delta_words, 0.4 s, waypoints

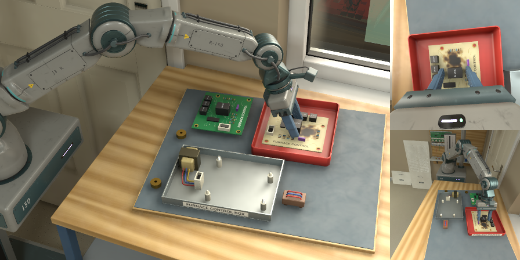R 195 1084 1214, 35 93 -10, -27 -1 -96, 52. Base. Camera 1122, -3 67 74, 100 5 0

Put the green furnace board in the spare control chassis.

R left 13 up 34 away 5 ccw 6 tipleft 2 B500500500
